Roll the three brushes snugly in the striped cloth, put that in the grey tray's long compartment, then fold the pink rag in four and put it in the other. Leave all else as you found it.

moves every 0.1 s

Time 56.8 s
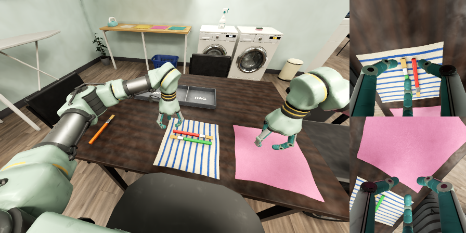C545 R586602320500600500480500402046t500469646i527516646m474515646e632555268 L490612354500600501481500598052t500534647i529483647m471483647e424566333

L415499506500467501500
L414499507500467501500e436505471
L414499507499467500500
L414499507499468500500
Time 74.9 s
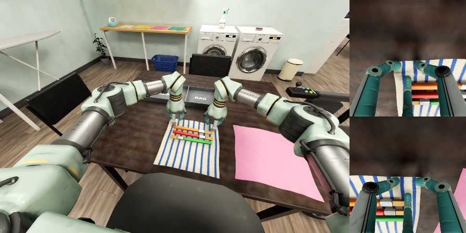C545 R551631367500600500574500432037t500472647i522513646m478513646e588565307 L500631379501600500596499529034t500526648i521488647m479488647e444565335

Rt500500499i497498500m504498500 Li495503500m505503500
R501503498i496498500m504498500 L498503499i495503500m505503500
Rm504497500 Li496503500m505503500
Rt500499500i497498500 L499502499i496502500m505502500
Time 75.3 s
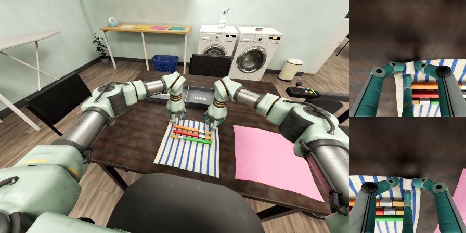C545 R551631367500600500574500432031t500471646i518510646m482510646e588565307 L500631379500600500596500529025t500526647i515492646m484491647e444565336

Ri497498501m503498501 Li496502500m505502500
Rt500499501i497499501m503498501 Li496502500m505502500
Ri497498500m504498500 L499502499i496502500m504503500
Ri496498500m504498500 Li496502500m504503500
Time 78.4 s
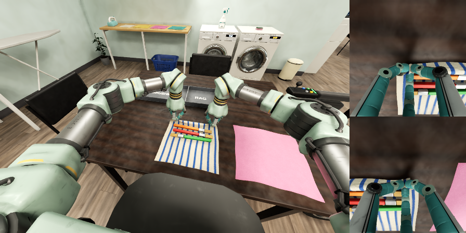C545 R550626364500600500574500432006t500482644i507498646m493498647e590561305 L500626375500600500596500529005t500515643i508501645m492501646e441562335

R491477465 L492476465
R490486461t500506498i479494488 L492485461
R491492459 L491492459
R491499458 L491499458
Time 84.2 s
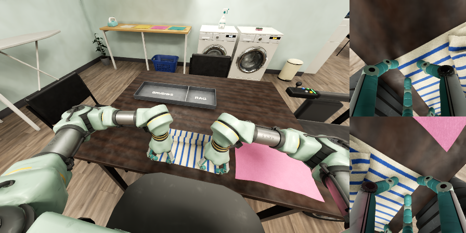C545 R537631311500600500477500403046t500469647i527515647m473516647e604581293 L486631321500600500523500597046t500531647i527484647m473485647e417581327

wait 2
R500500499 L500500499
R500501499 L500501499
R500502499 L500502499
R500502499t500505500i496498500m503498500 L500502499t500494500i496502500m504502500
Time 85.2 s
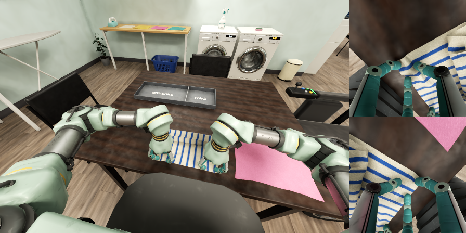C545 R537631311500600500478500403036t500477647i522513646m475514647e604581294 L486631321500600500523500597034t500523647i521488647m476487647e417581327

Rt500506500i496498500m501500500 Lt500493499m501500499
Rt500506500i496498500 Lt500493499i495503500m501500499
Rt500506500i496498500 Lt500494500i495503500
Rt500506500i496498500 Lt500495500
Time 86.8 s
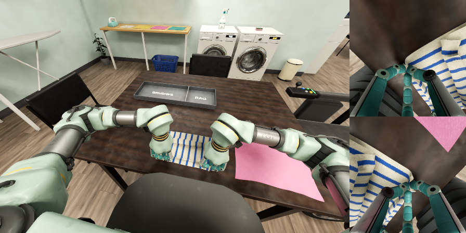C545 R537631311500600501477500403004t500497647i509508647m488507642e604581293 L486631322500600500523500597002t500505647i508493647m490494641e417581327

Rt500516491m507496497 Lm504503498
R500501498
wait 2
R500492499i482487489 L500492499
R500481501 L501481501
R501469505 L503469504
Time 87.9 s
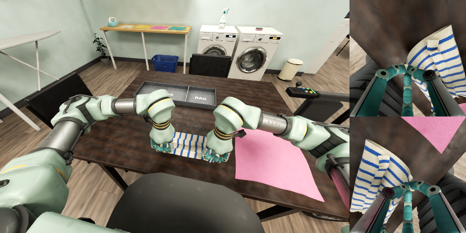C545 R538618316500600500477500403003t500498647i509509647m489507642e604572296 L488618326500600500523500597002t500504647i508492647m490494641e419572330

R508476535 L508475534
R509480537 L509480537
R509485539 L509485539
R509492540 L510492540
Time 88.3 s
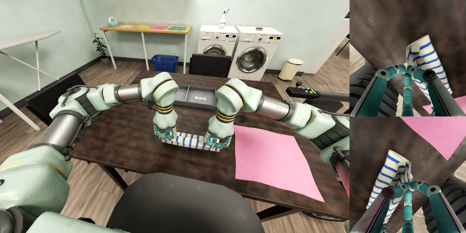C545 R541612327500600500477500403003t500498647i509509647m489507642e603565298 L490612337500600500523500597002t500504647i508492647m490494641e422565332

R510498541 L510497541
R510503541 L509503541
R510507540 L509506541
R509511539 L509511540
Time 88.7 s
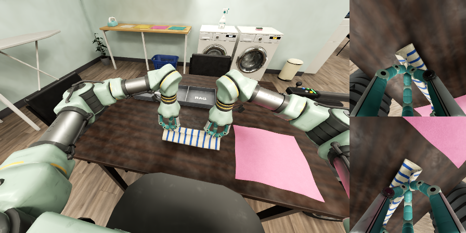C545 R544612341500600500477500403003t500498647i509509647m489507642e600562300 L493612351500600499523501597002t500504647i508492647m490494641e426563333

R509515538e484508508 L509515538e521507504
R509519536e483512508 L508520536e522512503
R509523534 L508523534
R508526532 L507526532
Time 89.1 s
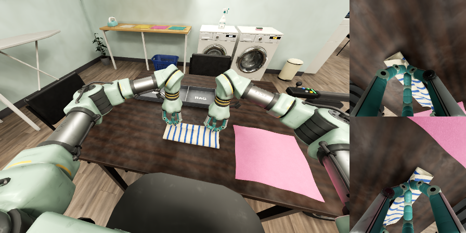C545 R547618353500600500477500403003t500498647i509509647m489507642e596565302 L496618363500600499523501597002t500504647i508492647m490494641e432565334

R507528529 L507527530
R506525524 L505525524
R504521517 L504520518
R503512510t500507494i489490492m502498499 L502512510t500493495i489509492m501501500
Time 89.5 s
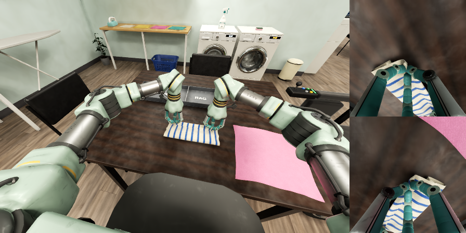C545 R549627361500600500477500403003t500498647i509509647m489507642e591569304 L498626372500600499523501597002t500504647i508492647m490494641e438569334

Rt500491498i501497497m496502502 L501506504t500508498i502502497m495497503
Rt500481499i509502499m492504504 Lt500517500i511497500m490495505
Rt500481500i511505501m492505505 Lt500518501i512495501m490495505
R500499499m495503503 Lt500512501
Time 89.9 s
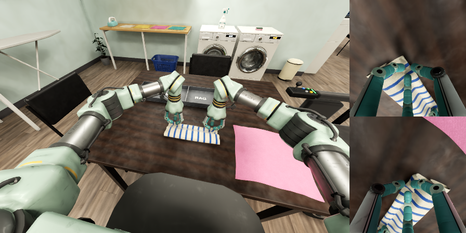C545 R549628363500600500477500403023t500481646i516509646m482510646e590570305 L498628373500600500523500597023t500519647i516491646m482490646e439570334

Rt500496500i504502501 Lt500504500m498499501
Li501499500
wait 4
R500488499 L500490499
R500476499 L500482499
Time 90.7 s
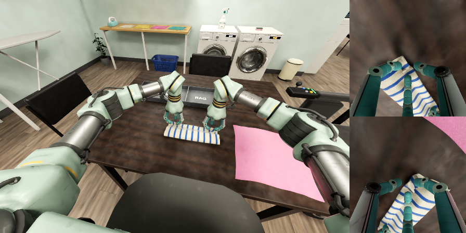C545 R549628363500600500477500403030t500477646i520511647m481511647e590569305 L498628373500600500523500597030t500523647i520488647m480489647e439570334

R500459499 L498475497
R501449498t500496500i504502500m496502500 L495473494500499500500t500504500i504498500m496498500
R504444494t500492500i507504500m493504500 L487476488500495500500t500512500i511494500m489493500
R510446486 L478480481500490500500t500520500i517490500m483490500
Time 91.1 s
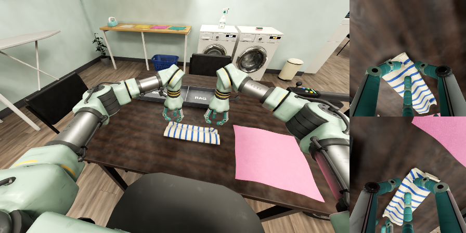C545 R549614362500600500477500403037t500473646i523513647m477513647e591560305 L497620372500600500522500598040t500528647i524486647m476487647e437565335

R524460471 L465486471500484500500t500524500i521488500m479487500
R538475455m498501500 L454490463500480500500
R549488443499499500500e560502461 L445494456500477500500e438513482
R555493436 L441496451500475500500
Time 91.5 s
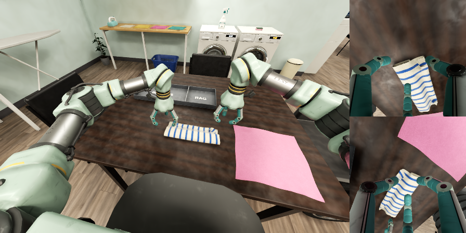C545 R559604351500600501478501403046t500469646i527515647m474515647e605554297 L485617362500600501502499600085t500552647i543475647m457475647e421566331

R556495434 L439497449499474500500
R555495435499499500500 L438498449499473500500
R550496440 L438498450499473500500
R544496447 L439498451499474501500
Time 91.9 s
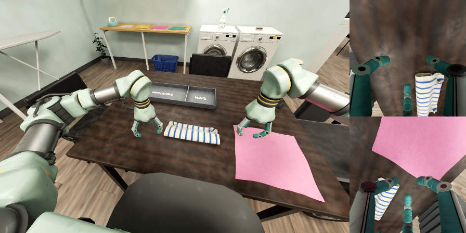C545 R576603331500600500479500402046t500469646i527515647m473515647e624555280 L465616346501600501473500596087t500552647i544474647m456474647e400570322

R534497460 L445498455499477501500
R525497471 L452498461499480501500
R514498483 L464498470500485500500
L474498479500489500500
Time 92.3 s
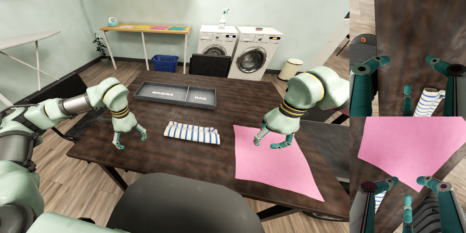C545 R586602321500600500479500402046t500469646i527515647m473515647e632555269 L449616334500600500451500587087t500552647i544474647m456474647e384570310

L485498488
L493499494
hold
hold
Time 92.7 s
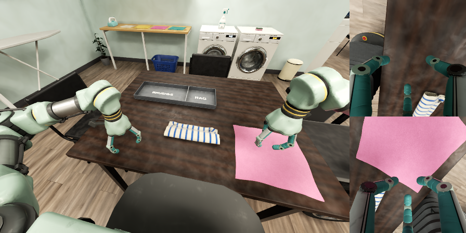C545 R586602320500600499479499402046t500469646i527515647m473515647e632555268 L445616331500600500447500585087t500552647i544474647m456474647e381570306

hold
B500500497
B500502489
B500504477
B499507465
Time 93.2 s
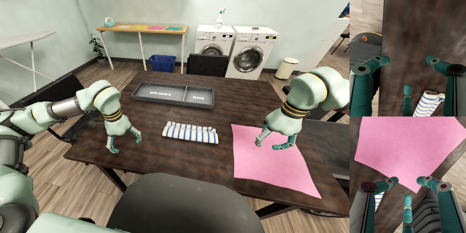C545 R586602320500600499479499402046t500469646i527515647m473515647e632555268 L445616331500600500447500585087t500552647i544474647m456474647e380570306

B499509453
B499511443
B499513434
B499514427
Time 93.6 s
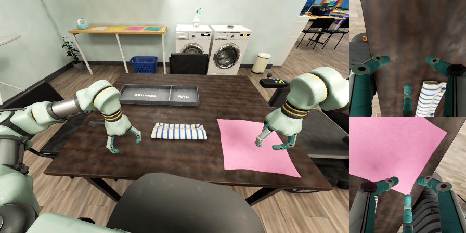C545 R586602320500600499479499402046t500469646i527515647m473515647e632555268 L445616331500600500447500585087t500552647i544474647m456474647e380570306

R500499499 B499515422
B499515419
B499516418
B500515418
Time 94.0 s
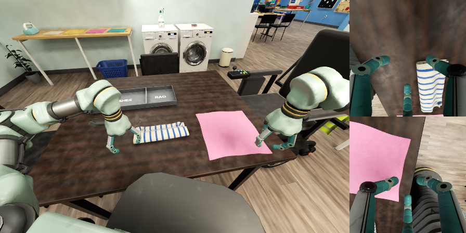C545 R586602320500600499479499402046t500469646i527515647m473515647e632555268 L445616331500600500447500585087t500552647i544474647m456474647e381570306

B500515421
B499514425
B499513432
B499511440
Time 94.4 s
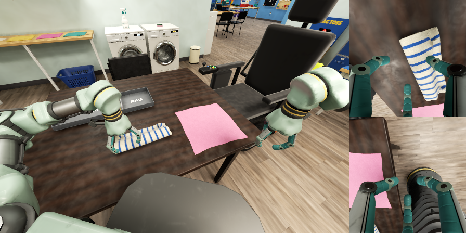C545 R587602320500600499479499402046t500469646i527515647m473515647e632555268 L445616331500600500447500585087t500552647i544474647m456474647e381570306

B499509451
B499507462
B500505474
B500503486
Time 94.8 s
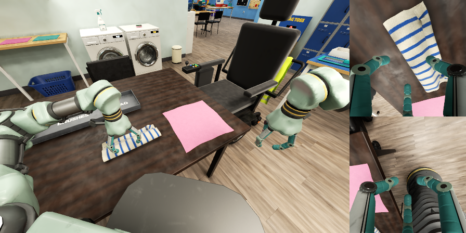C545 R587602320500600500479500402046t500469646i527515647m473515647e632555268 L445616331500600500447500585087t500552647i544474647m456474647e381570307

hold
hold
hold
hold
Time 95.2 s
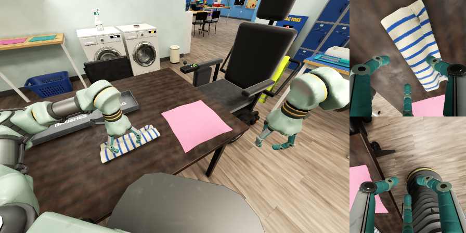C545 R586602320500600499479499402046t500469646i527515647m473515647e632555268 L445616331500600500447500585087t500552647i544474647m456474647e381570306

hold
L503505504
L505511508500501500500
L507518511
L507521511
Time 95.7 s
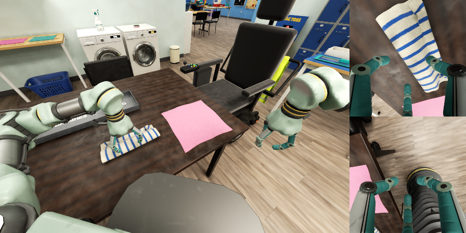C545 R586602320500600499479499402046t500469646i527515647m473515647e632555268 L446619333500600500448500585087t500552647i544474647m456474647e382572308

L505523507
L504523504
L502522501
L501519500
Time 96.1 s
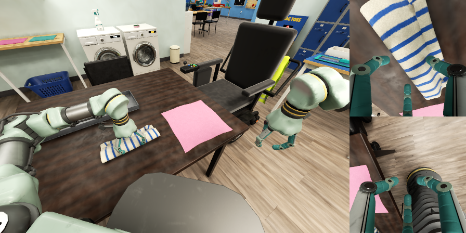C545 R586602320500600499479499402046t500469646i527515647m473515647e632555268 L448626335500600500448500585087t500552647i544474647m456474647e384576308

L500513499
hold
hold
hold
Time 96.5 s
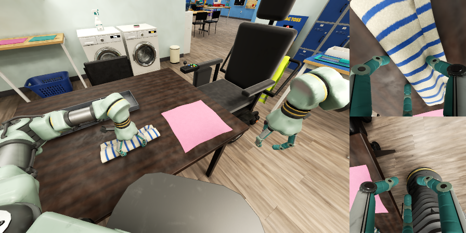C545 R586602320500600499479499402046t500469646i527515647m473515647e632555268 L448630335500600500448500585087t500552647i544474647m456474647e384577307

hold
Lt500492500i493504500m507504500
Lt500488500i490506500m510506500
Lt500488500i490506500m510506500
Lt500488500i490506500m510506500
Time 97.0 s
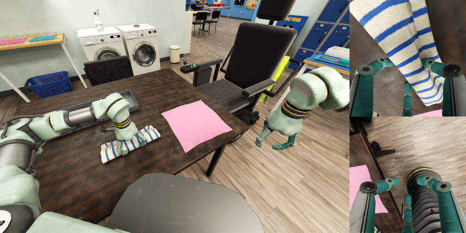C545 R586602320500600499479499402046t500469646i527515647m473515647e632555268 L448630335500600500448500585067t500542647i535479647m465479647e384577307

Lt500487500i489507500m511507500
Lt500499499i489508499m511508499
Li499503499m511509499
Lt500491498i497505498m504506498
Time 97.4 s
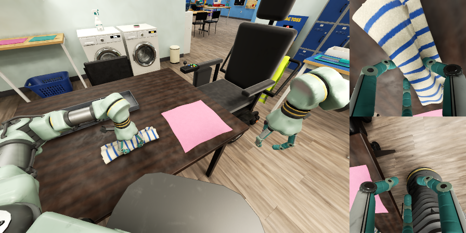C545 R586602320500600499479499402046t500469646i527515647m473515647e632555268 L448630335500600500448500585057t500544647i529481647m475482647e384577307

Lt500485498i494506497m505506497
Lt500482497i489509496m507508496
hold
Li492509497m506508497
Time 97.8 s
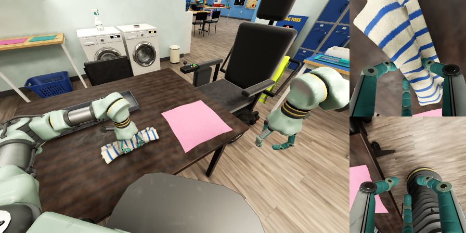C545 R586602320500600499479499402046t500469646i527515647m473515647e632555268 L448629335500600501448499585050t500541647i523482645m478482645e384577307

hold
L500501498
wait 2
L500502498
hold
L500503498
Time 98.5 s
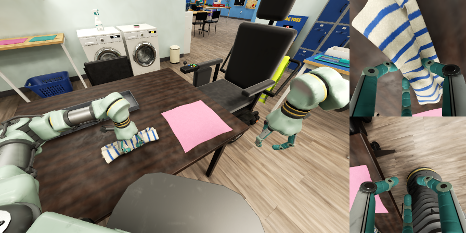C545 R586602320500600499479499402046t500469646i527515647m473515647e632555268 L448629335500600501448499585048t500541647i522482645m479483644e384577308

hold
L500504497
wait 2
L500504498
hold
L501504497
hold
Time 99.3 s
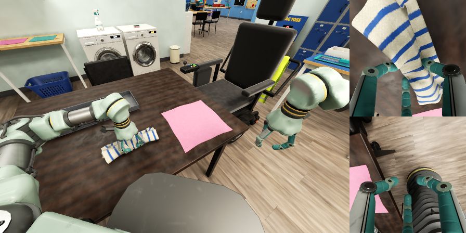C545 R586602320500600499479499402046t500469646i527515647m473515647e632555268 L448629335500600501448499585048t500541647i522482645m480483644e384577308

hold
L500503497502501502500
L500501497508501506500
L500500497514500509500
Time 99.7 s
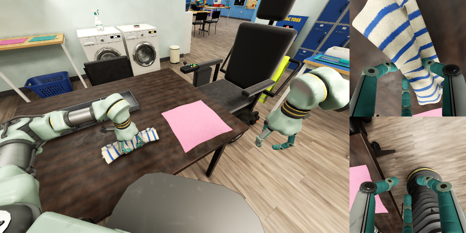C545 R586602320500600499479499402046t500469646i527515647m473515647e632555268 L448629335498600504448496585048t500541647i522482645m480483644e384577308

L500498497518500512500
L500497498519500512500e512487515
L501497499518500511500e514477519
L501497500517500510500t500486497e515461523
